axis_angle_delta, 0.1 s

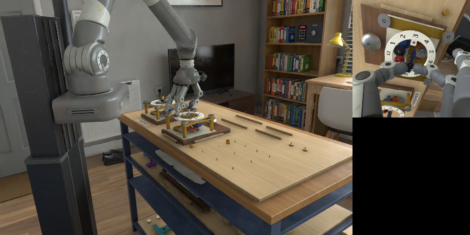R 400 231 143, -1 0 -100, -76 -65 0, 9, tips 0 -19 159, 30 95 177, 0 13 160, -30 105 172. Base. Camera 357 -942 461, -1 95 -30, 100 -1 -5

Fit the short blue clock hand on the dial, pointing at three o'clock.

position: 0.0 -0.1 -0.6; rotation: 0.15 -0.80 -0.58 0.9; gripper: 0.0; thumb: 0.0 1.0 -0.5; index: 0.0 0.0 0.0; middle: 0.0 -1.4 -0.8; ring: 0.0 0.3 -0.2
base: 0.0 0.0 0.0
